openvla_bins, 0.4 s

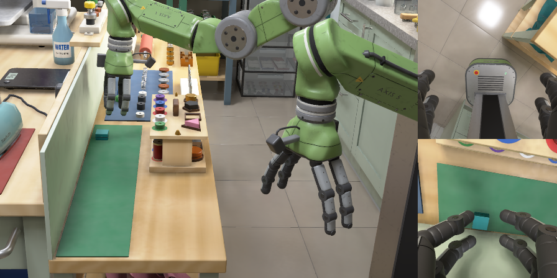R -237 -82 1525, -13 92 37, 25 39 -89, 31, tips 18 -23 147, 18 24 147, -18 24 147, -18 -23 147. L 154 103 970, -4 92 40, -58 -35 74, 126, tips 18 74 147, 18 -74 147, -18 -74 147, -18 74 147. Base. Camera 636, 4 -92 -40

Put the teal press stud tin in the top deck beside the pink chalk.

116 158 147 125 137 143 63 128 128 128 128 128 128 128 128 128 128 128 128 128 128 128 128 128 128 255 128 128 128 128 128 128 128 128 128 128 128 128 128 128 128
